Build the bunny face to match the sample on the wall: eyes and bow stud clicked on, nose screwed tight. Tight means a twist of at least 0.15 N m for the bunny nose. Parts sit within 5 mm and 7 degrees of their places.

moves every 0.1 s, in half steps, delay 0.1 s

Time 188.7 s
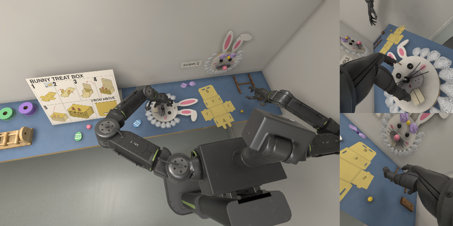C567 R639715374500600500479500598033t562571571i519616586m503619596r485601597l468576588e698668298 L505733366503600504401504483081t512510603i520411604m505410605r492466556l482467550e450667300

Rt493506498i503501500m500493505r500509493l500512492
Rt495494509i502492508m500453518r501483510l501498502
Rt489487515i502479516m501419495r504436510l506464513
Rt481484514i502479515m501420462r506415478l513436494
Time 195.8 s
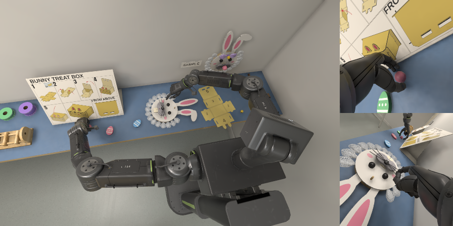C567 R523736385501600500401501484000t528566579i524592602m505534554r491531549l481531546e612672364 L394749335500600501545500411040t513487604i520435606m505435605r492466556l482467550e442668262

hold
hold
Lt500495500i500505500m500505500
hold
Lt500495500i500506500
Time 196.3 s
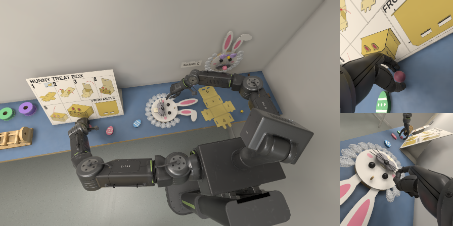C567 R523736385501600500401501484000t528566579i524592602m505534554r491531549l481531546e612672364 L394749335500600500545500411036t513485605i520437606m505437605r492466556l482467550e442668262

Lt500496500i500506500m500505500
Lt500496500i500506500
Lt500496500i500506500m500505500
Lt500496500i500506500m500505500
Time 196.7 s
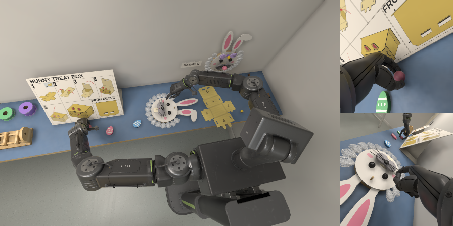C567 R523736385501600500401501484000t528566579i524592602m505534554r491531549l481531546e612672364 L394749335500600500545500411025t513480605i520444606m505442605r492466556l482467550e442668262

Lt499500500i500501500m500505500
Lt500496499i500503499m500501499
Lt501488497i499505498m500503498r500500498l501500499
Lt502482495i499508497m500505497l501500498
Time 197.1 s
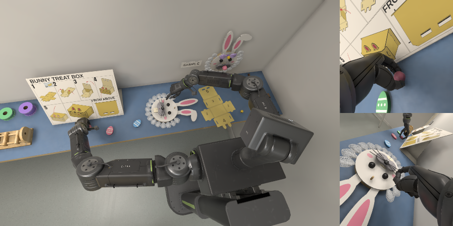C567 R523736385501600500401501484000t528566579i524592602m505534554r491531549l481531546e612672364 L394749335500600500545500411023t513481605i520446606m505445605r492466556l482467550e442668262

Lm500506498r500500497
Li499509498m500507498l501500498
Lt501484496r500500498l501500498
Li498509497r500500498
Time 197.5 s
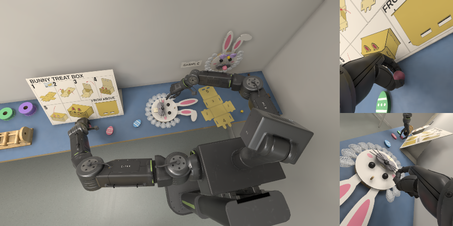C567 R523736385501600500401501484000t528566579i524592602m505534554r491531549l481531546e612672364 L394749335500600500545500411020t513478604i521447606m505445605r492466552l483467547e442668262

Li498509497m500508497r500500498l500500498
Lt502483495r500500498l500500498
Lr500500498
Li498509497r500500498l500500498
R501502497 L504494500
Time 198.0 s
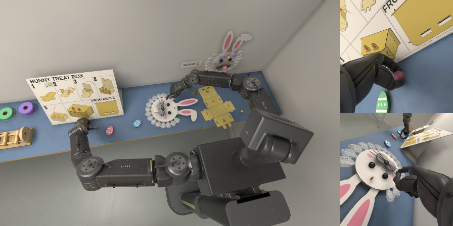C567 R523736385501600500401501484000t528566579i524592602m505534554r491531549l481531546e612672364 L394749335500600500545500411020t513478604i520447605m506445605r492467550l482467545e442668262

R499508498 L504486500
R499514498 L503476498r500499499l500499499
R497518499501500502500 L503468498
R497522499 L503460498
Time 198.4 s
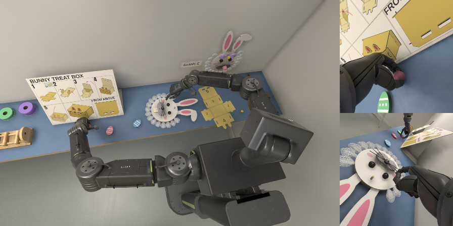C567 R522738385500600500401500484000t528566579i524592602m505534554r491531549l481531546e611674364 L394747335500600500545500411020t513478604i520447605m506445605r492466548l482466543e443667261

R499522498 L504454500
R499518498 L503460498r500499499l500499500
R494514499 L503472498
R491508501
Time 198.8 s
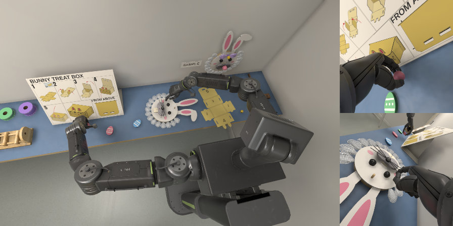C567 R522741385500600500401500484000t528566579i524592602m505534554r491531549l481531546e610676364 L395741335500600500545500411020t513478604i520447605m506445605r492465548l482466543e443666258

R489504502
R491500501 Lr499499499
R494498501
R496496500
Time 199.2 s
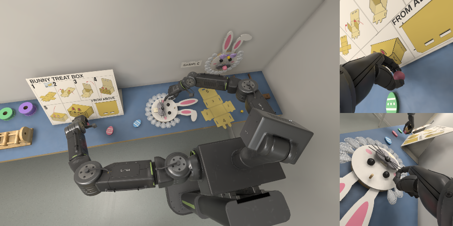C567 R520742385500600500401500484000t528566579i524592602m505534554r491531549l481531546e608677363 L394741335500600500545500411020t513478604i520447605m506445605r491464547l482465543e443666258

R500492500
R503488498
R507482496
R510476496
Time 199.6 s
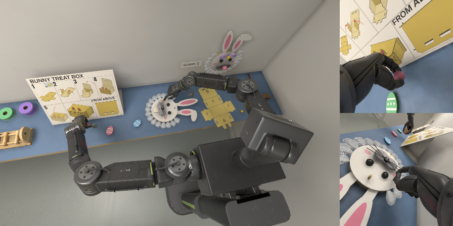C567 R519741386500600501401500484000t528566579i524592602m505534554r491531549l481531546e608677363 L394741335500600500545500411020t513478604i520447605m506445605r491464547l482465543e443666257

R510470496
R510470496
hold
hold
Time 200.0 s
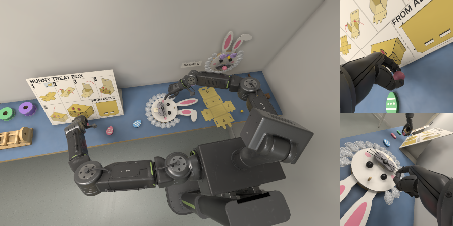C567 R521737385500600501401500484000t528566579i524592602m505534554r491531549l481531546e610674364 L394741335500600500545500411020t513478604i520447605m506445605r491464547l482465543e443666258

hold
hold
hold
R508476490 L533494508
R516460481498500501500e520468506 L566490515
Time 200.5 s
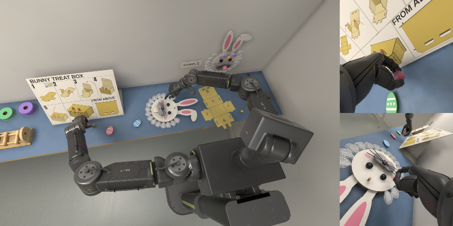C567 R521736385500600501401500484000t528566579i524592602m505534554r491531549l481531546e610674364 L394741335500600500545500411020t513478604i520447605m506445605r491464547l482465543e443666258

R534472460 L601486527
R550500441 L623482532500502500500
R554530436 L637482535
R546542445 L643482536
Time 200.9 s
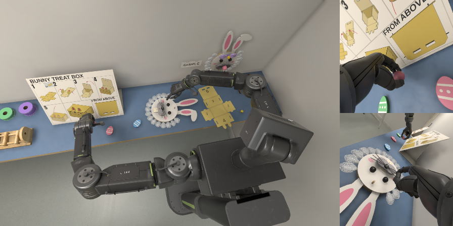C567 R524733381500600500401500484000t528566579i524592602m505534554r491531549l481531546e616669365 L406739338500600500545500411020t513478604i520447605m506445605r491464547l482465543e443665254

R529536463497498499500 L643484536
R516522481 L641484537502502499500
L641484537
L643482536
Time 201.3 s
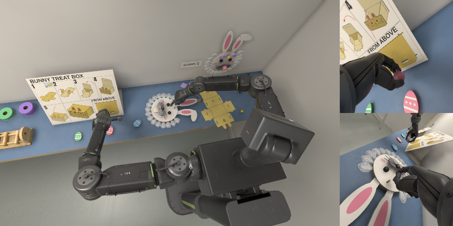C567 R530738374500600499401500484000t528566579i524592602m505534554r491531549l481531546e622670365 L430737346500600500544500410019t513478604i520447605m506445605r491464547l482465543e443664255

L643482536500502500500
L643482536
L643482536500502500500
L643484536e501514584
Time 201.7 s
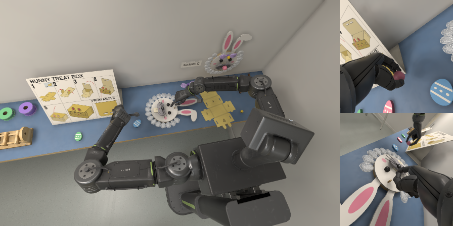C567 R530739374500600499401500484000t528566579i524592602m505534554r491531549l481531546e622670365 L452734352500600500544500410019t513478604i520447605m506445605r491464547l482465543e442666263

L643484536e504510594
L643482536500502500500e511512604
L643482536500504500500e519510613
L643484536t503483495m499509496e527514620
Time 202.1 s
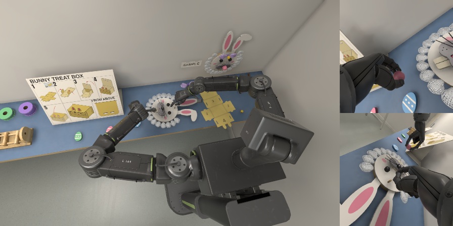C567 R530739374500600499401500484000t528566579i524592602m505534554r491531549l481531546e622671365 L471733358500600500543500410019t513478604i520447605m506445605r491464547l482465543e443668274

L642484534e538514625
L639488534499502498500e546506627
L620498529e547496614
L594510522m500507497e544492593
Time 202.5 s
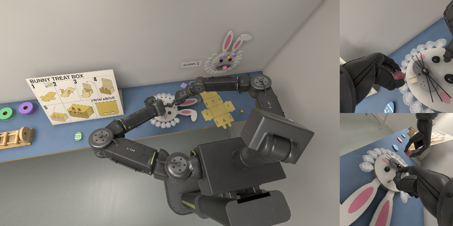C567 R530739374500600499401500484000t528566579i524592602m505534554r491531549l481531546e622670365 L495730365500600500542500409019t514478604i520447605m505446604r491464547l482465543e449669297

L560512512502502499500e534492562
Le517494532
Re500494500
hold
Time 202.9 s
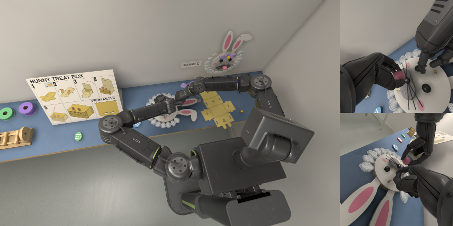C567 R530739374500600499401500484000t528566579i524592602m505534554r491531549l481531546e622670365 L504732368500600500541500409019t514478604i520447605m505446604r491464547l482465543e452668305

Lt500482495
hold
hold
hold
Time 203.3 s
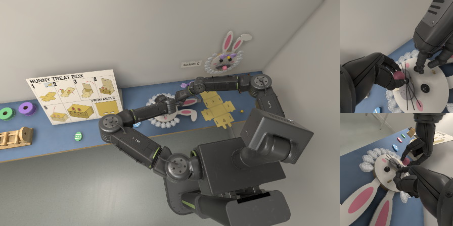C567 R530739374500600499401500484000t528566579i524592602m505534554r491531549l481531546e621669365 L505732368501600501541500409019t514478604i520447605m505446604r491464547l482465543e452668305

hold
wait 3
R502508496 L501502497
R502518496503500501500 L501506497499500503500
R502528496 L500510496e504496507
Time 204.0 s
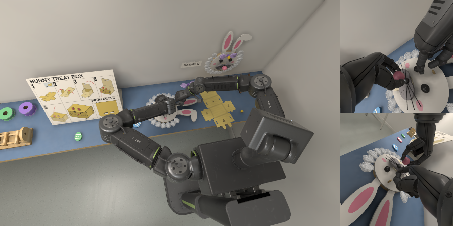C567 R530739374500600499401500484000t528566579i524592602m505534554r491531549l481531546e621670365 L504732367501600501541500409019t513478604i520447605m505445604r491464547l482465543e452668305

R501534497 L500512496e506490510
R502538499 L501512494
R502538499500502500500 L502510496
R503534498 L502506496
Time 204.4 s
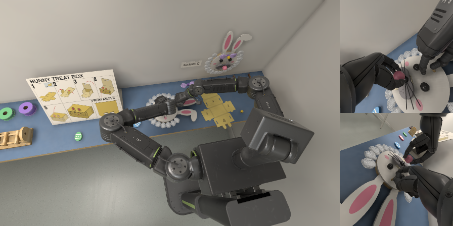C567 R530745374500600500401500484000t528566579i524592602m505534554r491531549l481531546e620672365 L504734367500600500541500409019t513478604i520447605m505445604r491464547l482465543e453667306

R503526498 Lt500483495m500507498
R503518498
hold
hold
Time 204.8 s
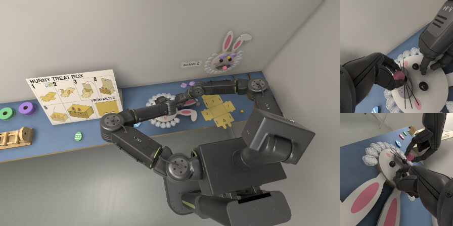C567 R531747374498600500401498485000t528566579i524595601m505534554r491531549l481531546e621676364 L505735367499600500541501409019t512478604i520447605m505445605r491464547l482465543e453667306

hold
Ri499496502
hold
Ri499495502
Rt499499501
Ri499494502 L497500499
